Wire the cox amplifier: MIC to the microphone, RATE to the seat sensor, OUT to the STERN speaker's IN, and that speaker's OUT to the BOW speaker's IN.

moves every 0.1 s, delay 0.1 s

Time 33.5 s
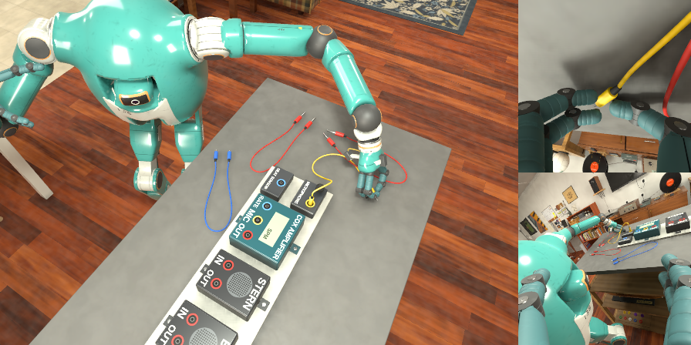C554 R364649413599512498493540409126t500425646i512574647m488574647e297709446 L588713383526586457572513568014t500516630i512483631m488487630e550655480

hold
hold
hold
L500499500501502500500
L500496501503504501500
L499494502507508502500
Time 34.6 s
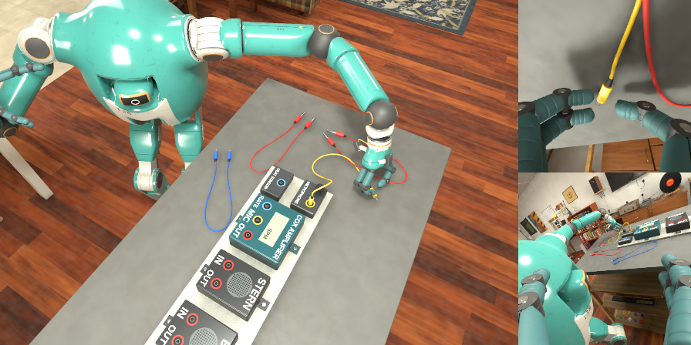C554 R364649413599512498493540409126t500425646i512574647m488574647e297708446 L586709386510596473589503545021t500519630i512481631m488482631e550647468

L498499502511515502500
L499499501507510501500
L500500501504505501500
L500500501502502500500
hold
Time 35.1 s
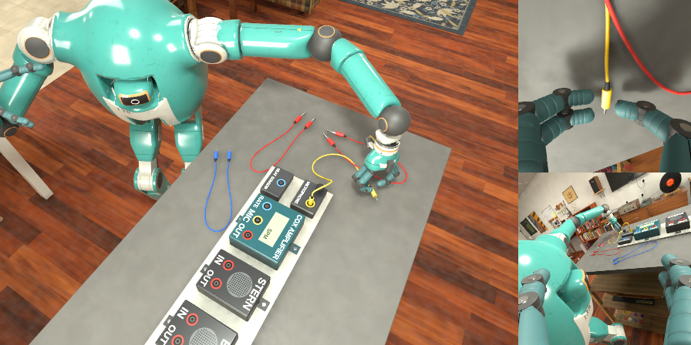C554 R364649413599512498493540409126t500425646i512574647m488574647e297708447 L586709387503599486596501526021t500519630i512481631m488482631e549644461

hold
L500501500
L501503500
L501505500
L501507501
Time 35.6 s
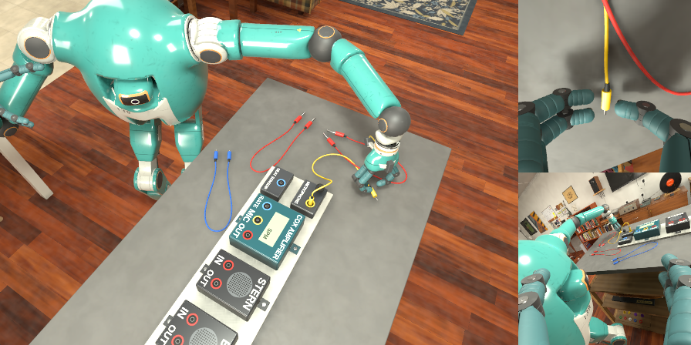C554 R364649413599512498493540409126t500425646i512574647m488574647e297708447 L586710387503599487596500526021t500519630i512481631m488482631e549645461

L501507501
L500507500
L500507500
L500507500
L500505500
